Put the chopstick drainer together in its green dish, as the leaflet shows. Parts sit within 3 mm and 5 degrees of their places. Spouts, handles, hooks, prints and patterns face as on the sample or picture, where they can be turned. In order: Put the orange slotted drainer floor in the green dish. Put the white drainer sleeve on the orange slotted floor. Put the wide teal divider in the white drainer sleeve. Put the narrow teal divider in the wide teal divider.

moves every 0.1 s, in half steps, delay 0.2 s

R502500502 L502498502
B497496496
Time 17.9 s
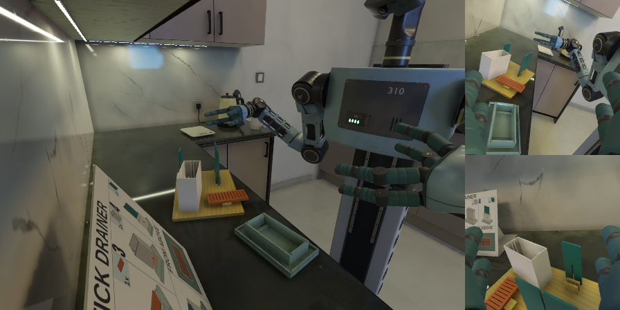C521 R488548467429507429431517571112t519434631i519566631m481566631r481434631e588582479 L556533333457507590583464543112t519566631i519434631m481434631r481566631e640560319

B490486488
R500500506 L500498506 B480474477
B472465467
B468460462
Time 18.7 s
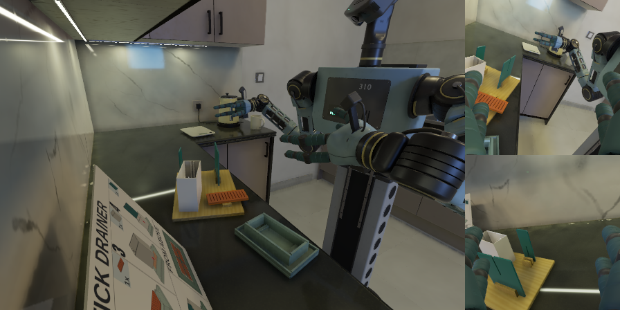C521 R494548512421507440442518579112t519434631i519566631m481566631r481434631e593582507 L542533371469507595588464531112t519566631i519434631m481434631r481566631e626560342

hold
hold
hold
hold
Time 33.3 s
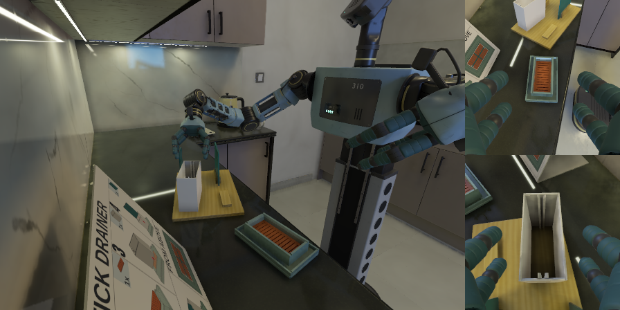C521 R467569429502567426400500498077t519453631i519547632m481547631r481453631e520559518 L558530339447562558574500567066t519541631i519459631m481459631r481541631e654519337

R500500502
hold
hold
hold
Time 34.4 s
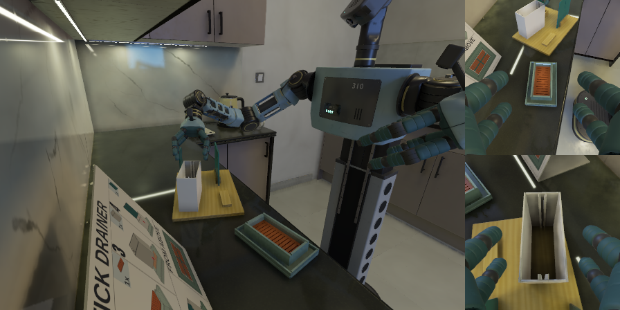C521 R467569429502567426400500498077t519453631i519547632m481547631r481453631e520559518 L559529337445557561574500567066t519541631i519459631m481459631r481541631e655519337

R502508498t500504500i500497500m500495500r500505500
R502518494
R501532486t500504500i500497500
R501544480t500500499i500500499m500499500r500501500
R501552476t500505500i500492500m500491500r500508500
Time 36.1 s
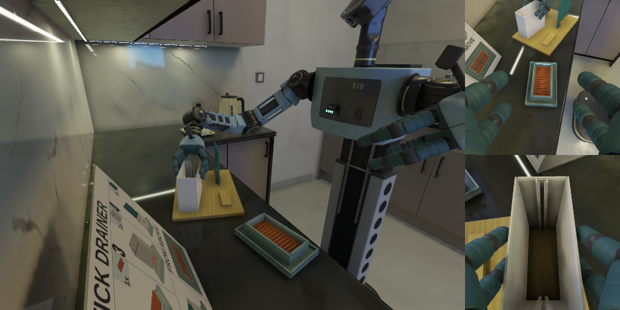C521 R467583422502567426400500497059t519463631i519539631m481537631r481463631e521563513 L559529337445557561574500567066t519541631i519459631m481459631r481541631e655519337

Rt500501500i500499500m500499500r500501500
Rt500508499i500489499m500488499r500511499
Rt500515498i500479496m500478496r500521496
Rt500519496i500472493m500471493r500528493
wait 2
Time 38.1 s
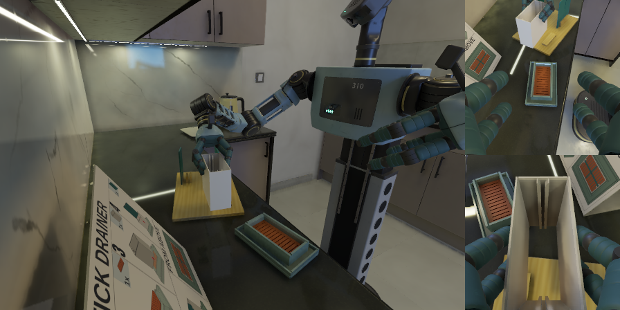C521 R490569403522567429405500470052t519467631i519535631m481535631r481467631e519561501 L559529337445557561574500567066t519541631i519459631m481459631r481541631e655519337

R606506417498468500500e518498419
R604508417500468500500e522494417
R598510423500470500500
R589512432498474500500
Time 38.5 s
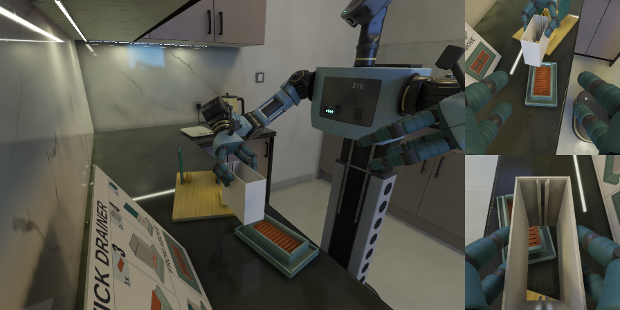C521 R509570388535567435412500453052t519467631i519535631m481535631r481467631e521560488 L559529337445557561574500567066t519541631i519459631m481459631r481541631e655519337

R568512451498480500500
R544510468498486500500
R523506485
hold
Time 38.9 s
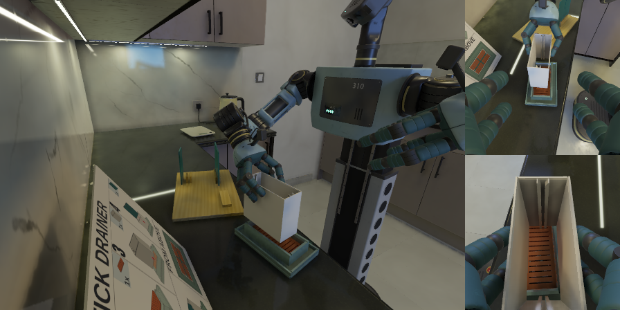C521 R524572376545567441421500439052t519467631i519535631m481535631r481467631e524559477 L559529337445557561574500567066t519541631i519459631m481459631r481541631e655519337

hold
hold
R500504506
R500510506502498500500
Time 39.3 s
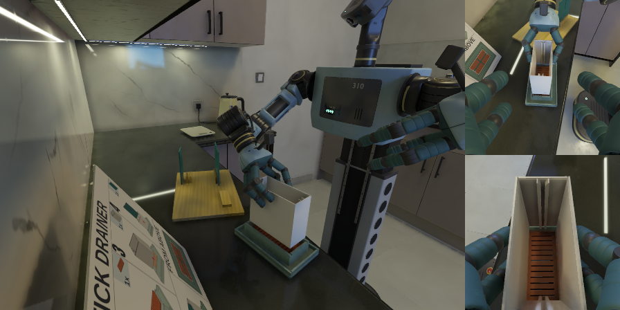C521 R527573373547567443423500437052t519467631i519535631m481535631r481467631e525559474 L559529337445557561574500567066t519541631i519459631m481459631r481541631e655519337

R500516508
R500520506
R500522506
R500522504
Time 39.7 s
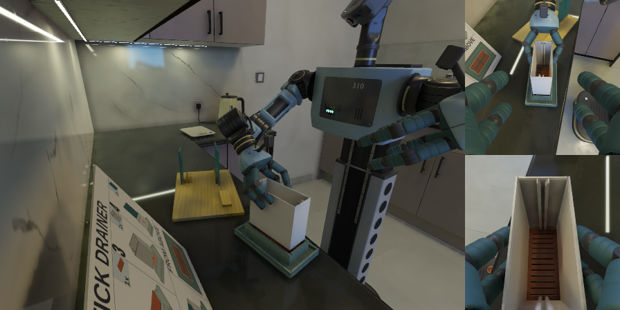C521 R527575374548567444423501436052t519467631i519535631m481535631r481467631e525559475 L559529337445557561574500567066t519541631i519459631m481459631r481541631e655519337

R500520504
R500518504
hold
hold
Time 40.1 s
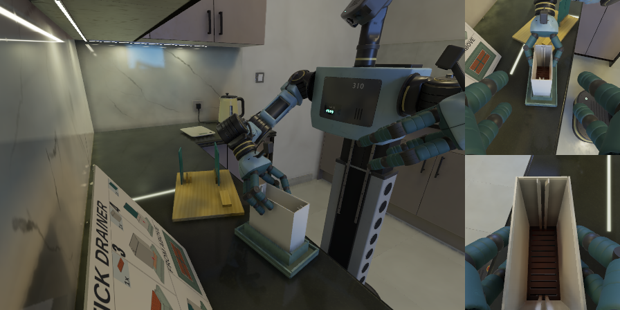C521 R527579374548567444423501436052t519467631i519535631m481535631r481467631e526560475 L559529337445557561574500567066t519541631i519459631m481459631r481541631e655519337

hold
R502500502t500513497i500479495m500478495r500520495
Rt500504499i500493499m500493499r500507499
Rt500499500i500501500m500501500r500499500
Rt500497500i500503500m500503500r500497500
R500500504t500495500i500505500m500505500r500495500
Rt500492500i500507500m500507500r500492500
Rt500494500i500505500m500505500
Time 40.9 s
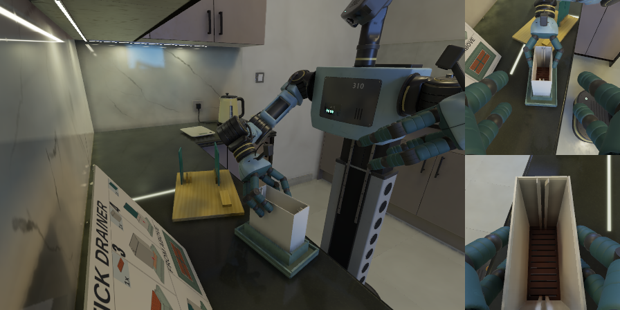C521 R527580374548567444423500436056t519465631i519537631m481537631r481465631e526560475 L559529337445557561574500567066t519541631i519459631m481459631r481541631e655519337

Ri500502500m500502500r500496500
Rr500499500
hold
hold
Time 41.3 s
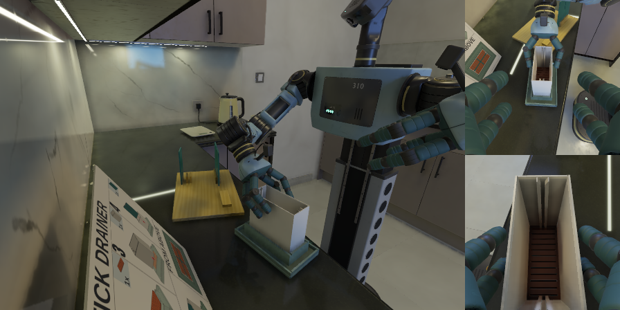C521 R527580374548567444423501436068t519458631i519542631m481542631r481458631e526561476 L559529337445557561574500567066t519541631i519459631m481459631r481541631e655519337

R500484502
R500468502
R502448504
R500436506t500507501i500495500m500494500r500506500e491482488
R499440512500502500500t500513501i500488500m500488500r500512500
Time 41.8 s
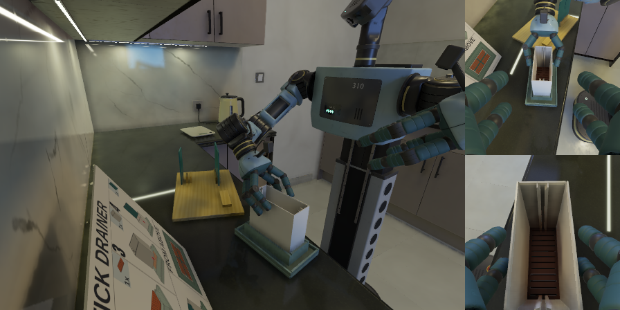C521 R527577374548567444423501436068t519458631i519542631m481542631r481458631e526560475 L559529337445557561574500567066t519541631i519459631m481459631r481541631e655519337

R493452520502504502500t500512500m500488500
R482462543504508502500t500512500i500488500m500488500r500512500
R469462568508512504500t500512500i500488500m500501500r500499500
R457464596510516504500t500505500i500489500
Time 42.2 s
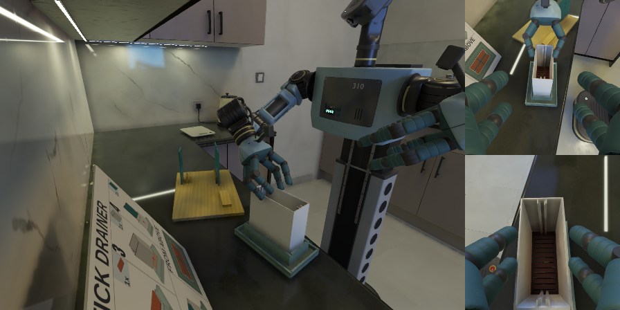C521 R526568376546568443422500437047t519470631i519533631m481535632r481465632e524558475 L559529337445557561574500567066t519541631i519459631m481459631r481541631e655519337

R450466615512518505500t500505499i500494499r500499499
R444472625514520505500m500497499r500503499e476502585
R442476627514520505500t500508498i500491497m500487498r500513498e480500587
R442480627514522505500t500501500i500498500m500490500r500510500e484496587
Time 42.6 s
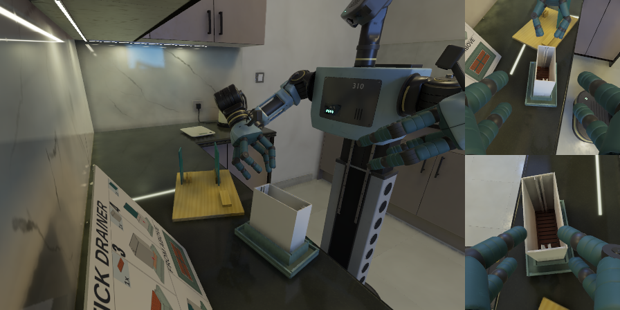C521 R519563391539573443416502445027t519478631i519522631m481536632r481464631e519558485 L559529337445557561574500567066t519541631i519459631m481459631r481541631e655519337

R442484629516522507500m500488500r500512500e486492591
R442486629516520507500t500502500i500495499m500494499r500506499e490488591
R440488631516520505500t500510497i500484495m500486496r500514496e494484590
R440490629514520505500t500501500i500499500m500498500r500502500e501482592
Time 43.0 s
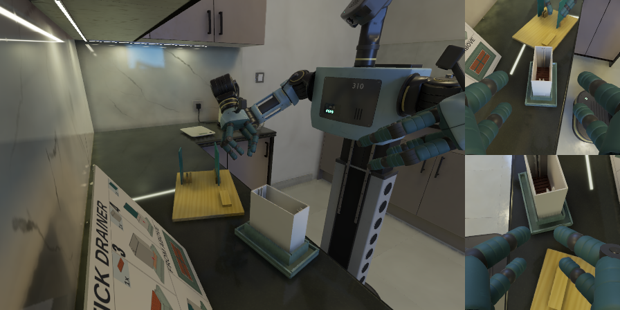C521 R508559412528578445410502457022t519481631i519519630m481524631r481476631e517558501 L559529337445557561574500567066t519541631i519459631m481459631r481541631e655519337

R440494631514522505500t500495501i500506502m500500501r500500501e503468602
R440500629516522507500t500493502m500503502e507458608
R442506629516520507500e513456605
R446514621514520505500
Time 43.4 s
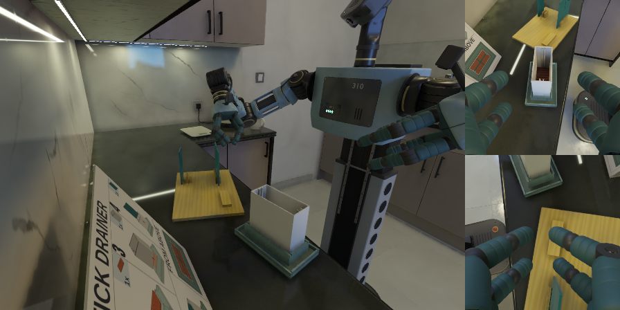C521 R498558434519583448405502469017t519482630i519516630m481519630r481481630e516555517 L559529337445557561574500567066t519541631i519459631m481459631r481541631e655519337

R451524607512518505500
R464526580510514504500i500501500
R477524553508510504500
R489516529
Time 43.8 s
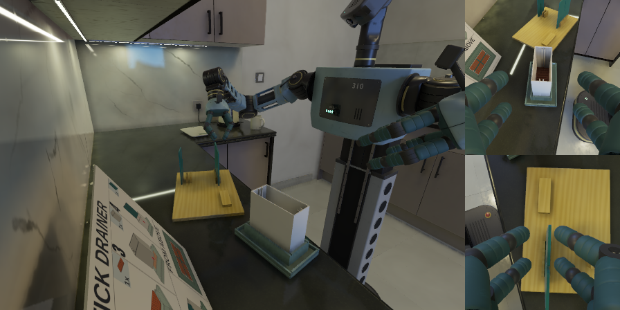C521 R489561453510588453402501480023t519480631i519519631m481520631r481480631e520548535 L559529337445557561574500567066t519541631i519459631m481459631r481541631e655519337

hold
hold
hold
hold
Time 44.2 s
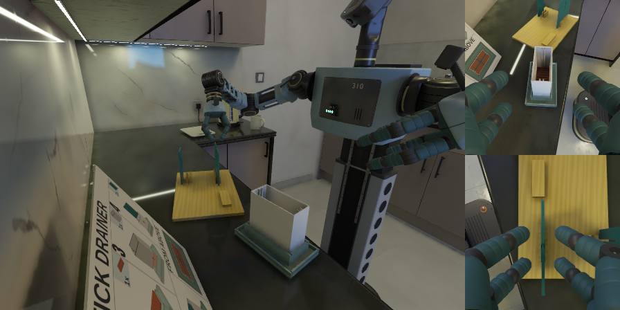C521 R486563458508589455401500483023t519480631i519520631m481520631r481480631e522546540 L559529337445557561574500567066t519541631i519459631m481459631r481541631e655519337

R500506502t500504500i500496500m500495500r500504500
R500514502
R500526502502500500500i500496500
R500536500t500505499i500492498m500493498r500507498
R500544500t500501500i500499500m500499500r500499500
R502546502r500500501
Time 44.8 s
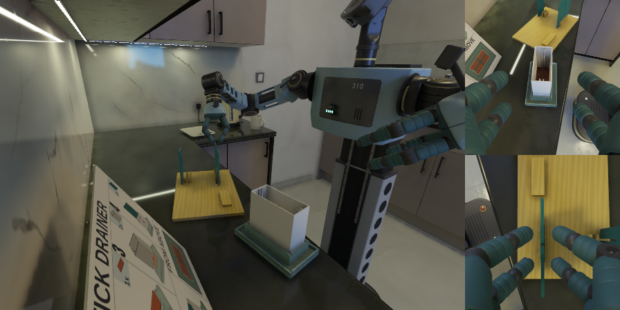C521 R486566458508589455401500483016t519484631i519517631m481516631r481483631e523547540 L559529337445557561574500567066t519541631i519459631m481459631r481541631e655519337

R502538502m500502501
R502526502
R502514502
hold
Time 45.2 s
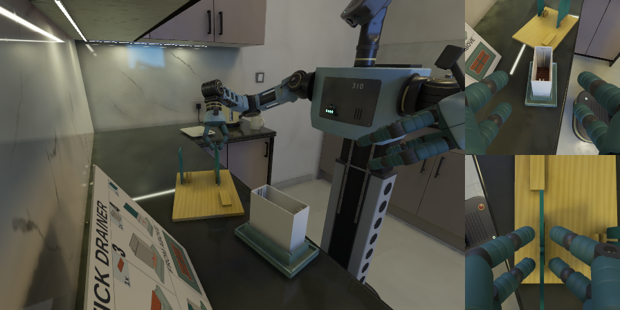C521 R486573458508589456401501483013t519485631i519515631m481514631r481484631e524548541 L559529337445557561574500567066t519541631i519459631m481459631r481541631e655519337

hold
Rt500504500i500495500m500495500r500506500
hold
Rt500504500m500495500r500506500
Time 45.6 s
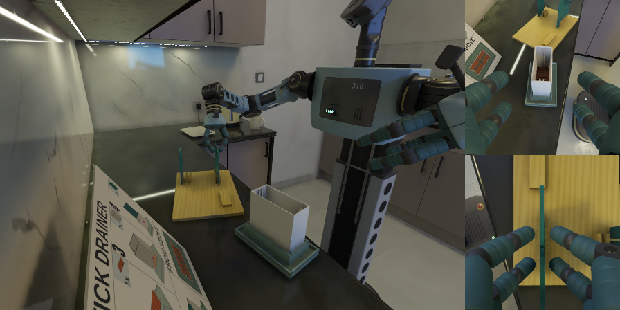C521 R486575458508589456401500483014t519485631i519515631m481515631r481484631e525549542 L559529337445557561574500567066t519541631i519459631m481459631r481541631e655519337

Rt500504500i500495500m500495500r500506500
Rt500504500i500495500m500495500r500506500
Rt500504500i500495500m500495500r500503500
Rt500501500i500498499m500498499r500503499
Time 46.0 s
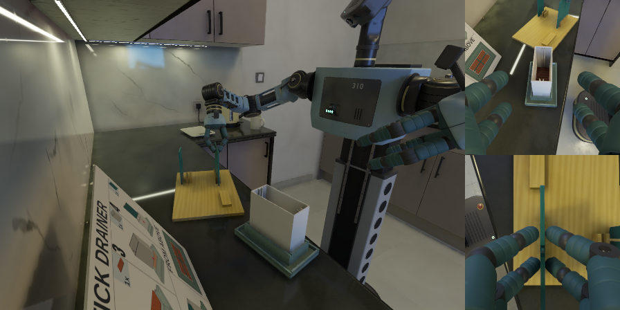C521 R486575458508589456401500483004t519490631i519510631m481510631r481491631e525549542 L559529337445557561574500567066t519541631i519459631m481459631r481541631e655519337

Rt500508496i500487493m500487493r500515492
Rt500515491i500477486m500476485r500526484
Rt500519489i500471481m500470480r500531479
hold
hold
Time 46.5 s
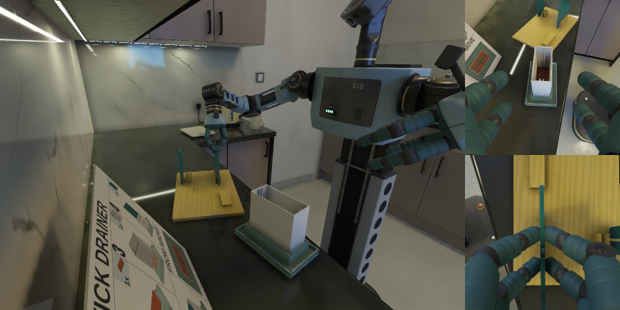C521 R486575458508589456401500483000t519493630i519507630m481507631r481493631e525549542 L559529337445557561574500567066t519541631i519459631m481459631r481541631e655519337

R502486502
R502474502
R502456502
R502442500
R506434492500496500500
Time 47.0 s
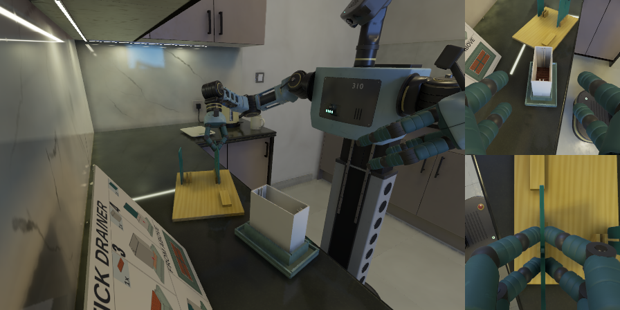C521 R486573458508589456401500483000t519493630i519507630m481507631r481493631e524548542 L559529337445557561574500567066t519541631i519459631m481459631r481541631e655519337

R511432481500494500500
R520426463500488500500
R529418444500486500500e457484438
R538420424498482500500e450468428
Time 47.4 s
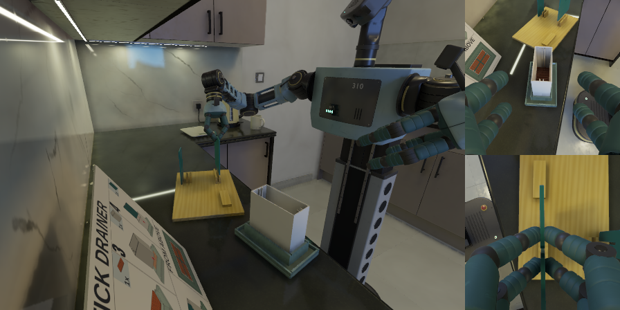C521 R487562456509590456402500481000t519493630i519507630m481507631r481493631e521546539 L559529337445557561574500567066t519541631i519459631m481459631r481541631e655519337

R546428410498482500500e452462422
R551440399498482500500e456460418
R555450395498482500500e461466408
R557460391500482500500e469472399
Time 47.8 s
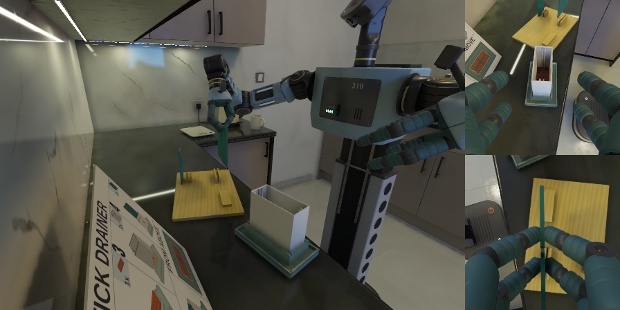C521 R493549443513589457404500471000t519493630i519507630m481507631r481493631e513542527 L559529337445557561574500567066t519541631i519459631m481459631r481541631e655519337

R559468389498482500500e475466401
R558474387498482500500e483466399
R558478385498482500500
R558482385498482500500
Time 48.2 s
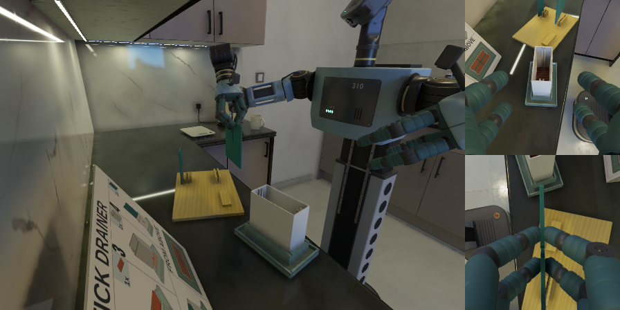C521 R502543424518590459408500461000t519493630i519507630m481507631r481493631e507536511 L559529337445557561574500567066t519541631i519459631m481459631r481541631e655519337

R560486385498482500500
R560488385498482500500
R560492385498482500500
R558494385498482500500
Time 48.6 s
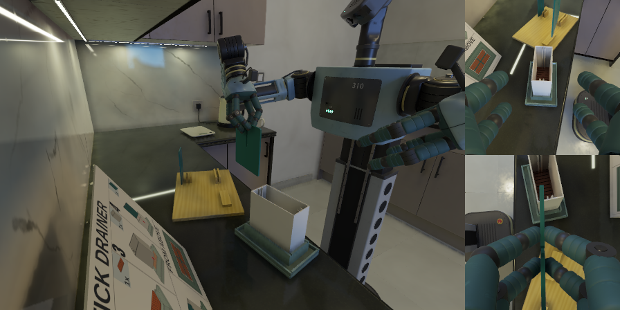C521 R512540404522590462413501451000t519493630i519507630m481507631r481493631e507531493 L559529337445557561574500567066t519541631i519459631m481459631r481541631e655519337

R558498385496482500500
R555502393496482500500
R549504405496484500500
R538506428498488500500
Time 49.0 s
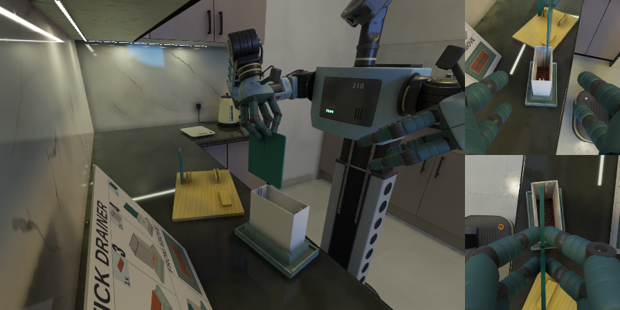C521 R522539385526590464418501442000t519493630i519507630m481507631r481493631e512526474 L559529337445557561574500567066t519541631i519459631m481459631r481541631e655519337

R526506453
R513504475
hold
R502500500
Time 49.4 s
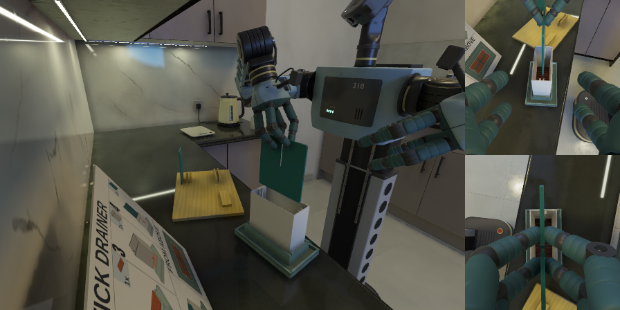C521 R528540372528590466423501437000t519493630i519507630m481507631r481493631e519522462 L559529337445557561574500567066t519541631i519459631m481459631r481541631e655519337

R502500504498500500500
hold
hold
R500498504
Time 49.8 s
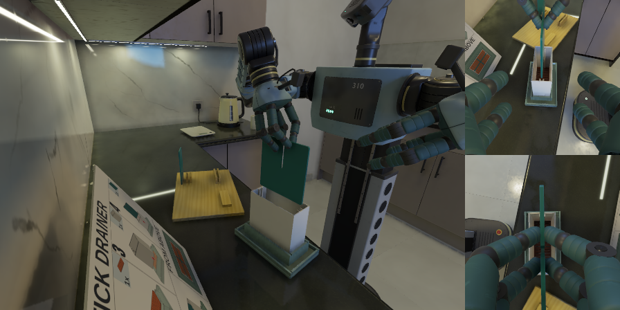C521 R528540372528589466423500437000t519493630i519507630m481507631r481493631e519521461 L559529337445557561574500567066t519541631i519459631m481459631r481541631e655519337

hold
hold
R500496504
hold
hold
R500498504
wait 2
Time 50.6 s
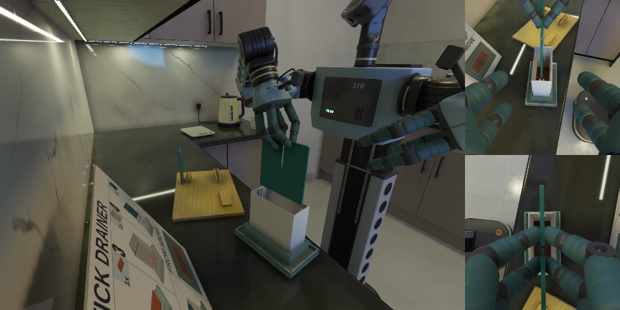C521 R528540372528589465423500437000t519493630i519507630m481507631r481493631e519522461 L559529337445557561574500567066t519541631i519459631m481459631r481541631e655519337

R500504506
R500510506
R500516506
R500518504
R500520504
R502520504
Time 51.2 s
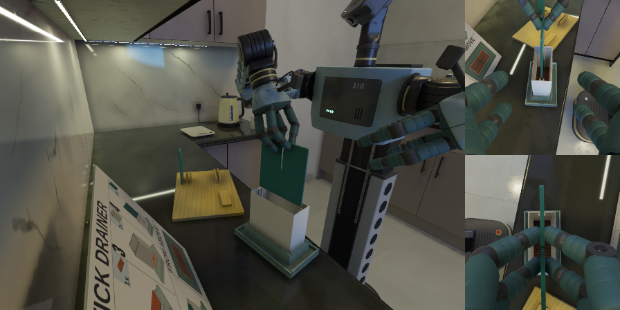C521 R528542372528589465423500437000t519493630i519507630m481507631r481493631e519523461 L559529337445557561574500567066t519541631i519459631m481459631r481541631e655519337

R502522504
R500526504
R500540504
R500554504
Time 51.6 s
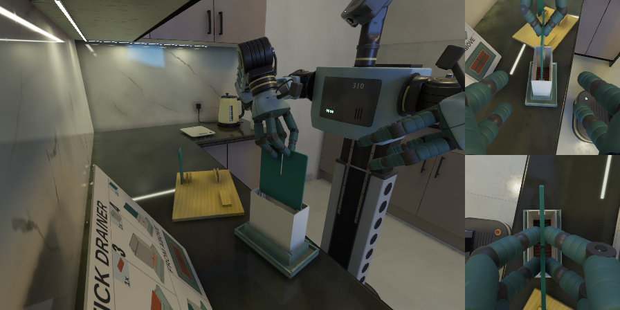C521 R528546372528589465423500437000t519493630i519507630m481507631r481493631e519525462 L559529337445557561574500567066t519541631i519459631m481459631r481541631e655519337

R500568506
R500576504e504546508
R500578504
R500574504
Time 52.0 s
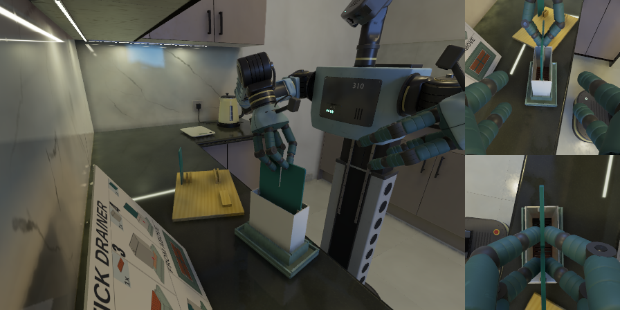C521 R528554372528589465423500437000t519493630i519507630m481507631r481493631e518529464 L559529337445557561574500567066t519541631i519459631m481459631r481541631e655519337

R502560504t500517491
R502546504
R502532504
R500524504
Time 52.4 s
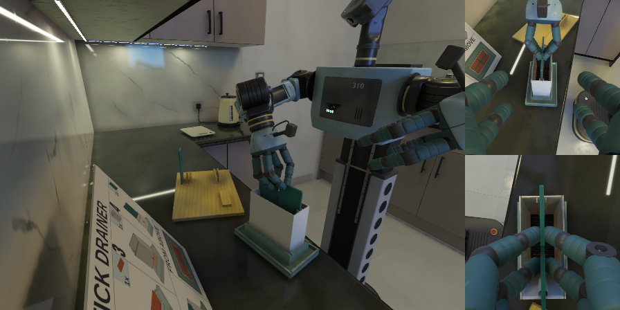C521 R528567372528589465423500437000t519493630i519507630m481507631r481493631e519536465 L559529337445557561574500567066t519541631i519459631m481459631r481541631e655519337

R500514504
hold
hold
hold
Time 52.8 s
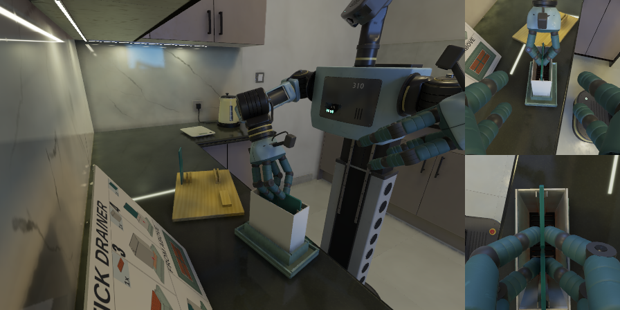C521 R528572372528589465423500437000t519493630i519507630m481507631r481493631e519539466 L559529337445557561574500567066t519541631i519459631m481459631r481541631e655519337

hold
R500500504t500513494i500478487m500477486r500524486
Rt500504498i500492496m500492496r500509496
Rt500499500i500501500m500501500r500499500
Rt500497500i500503500m500503500r500497500
Rt500496500i500504500m500504500r500496500
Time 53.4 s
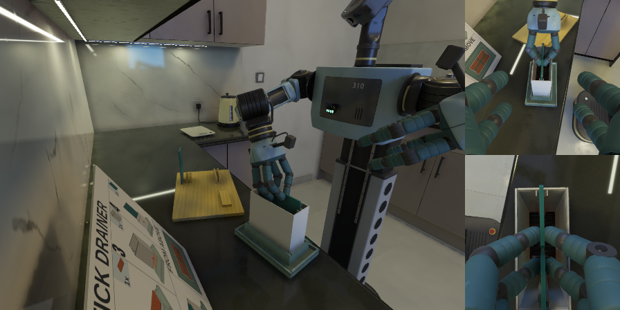C521 R528572372528589465423500437000t519492630i519508630m481508631r481493631e519539466 L559529337445557561574500567066t519541631i519459631m481459631r481541631e655519337

hold
Rt500499500r500497500
Rt500499500i500502500m500502500r500497500
Rt500498501
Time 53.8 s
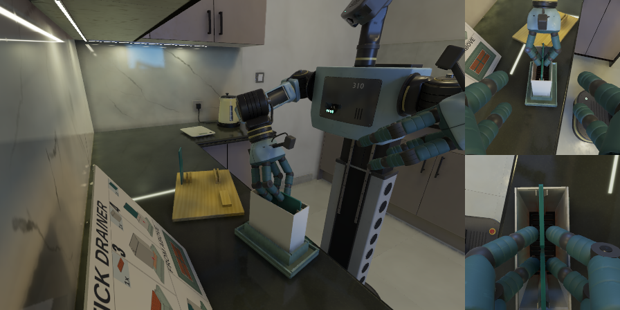C521 R528572372528589465423500437007t519488630i519511631m481512631r481489631e519539466 L559529337445557561574500567066t519541631i519459631m481459631r481541631e655519337

Ri500502500r500498500
Rm500501500
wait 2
R502486502
R502472504t500494500i500506500m500506500r500494500
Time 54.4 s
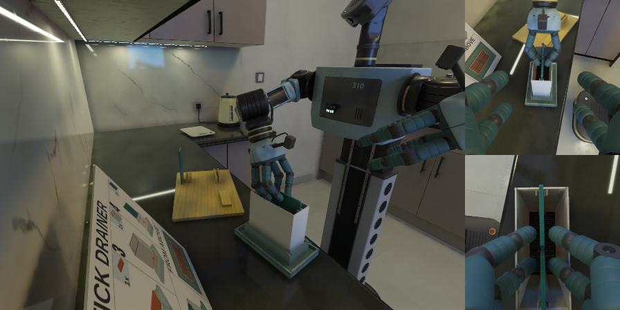C521 R528572372528589465423500437011t519487631i519514631m481514631r481486631e519539466 L559529337445557561574500567066t519541631i519459631m481459631r481541631e655519337

R500464504t500493500
R496462508500502500500
R485466519500504500500
R472470533502508500500
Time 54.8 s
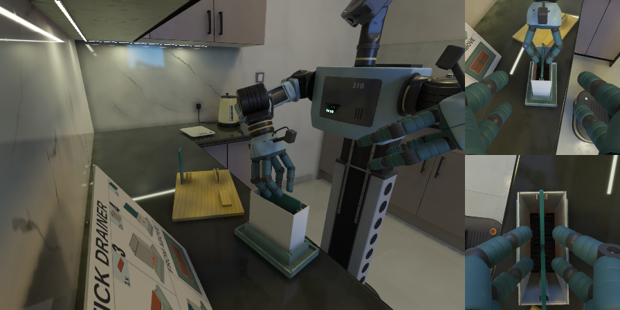C521 R528568372528589465423500437021t519481631i519518631m481518631r481482631e519537466 L559529337445557561574500567066t519541631i519459631m481459631r481541631e655519337

R451472557502512500500
R432474577502516500500
R418476592502520500500
R411478599502522500500
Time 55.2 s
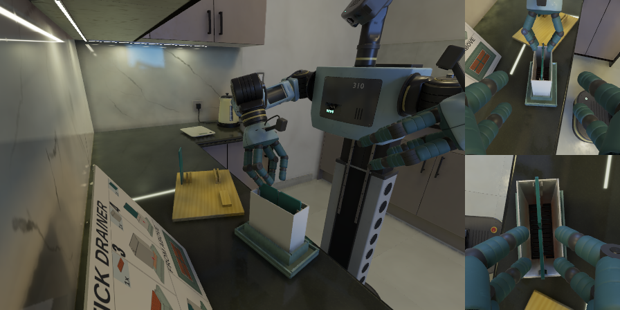C521 R522563378526590465419500441024t519480631i519520631m481520631r481480631e516536470 L559529337445557561574500567066t519541631i519459631m481459631r481541631e655519337

R409482601504522502500e474506579
R409484601504522502500e478502577
R409486603504522502500
R407488603504522500500
